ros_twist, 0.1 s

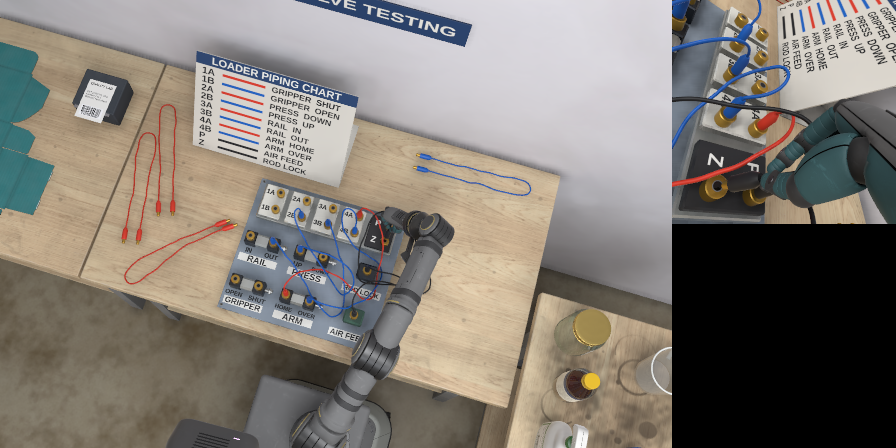R 603 -20 113, -3 2 -100, 49 87 0, 0, tips 13 33 104, 14 46 105, 5 37 54. Base. Camera 30 -19 1957, 28 7 -96, 29 -96 2

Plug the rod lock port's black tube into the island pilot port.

twist: {linear: {x: 0.000, y: 0.000, z: 0.000}, angular: {x: 0.00, y: 0.00, z: 0.00}}
gripper: {position: 0.000}
thumb: {thumb_x: 0.000, thumb_y: 0.000, thumb_z: 0.000}
index: {index_x: 0.000, index_y: 0.000, index_z: 0.000}
middle: {middle_x: 0.000, middle_y: 0.000, middle_z: 0.019}
cmd_vel: {linear: {x: 0.000, y: 0.000}, angular: {z: 0.00}}
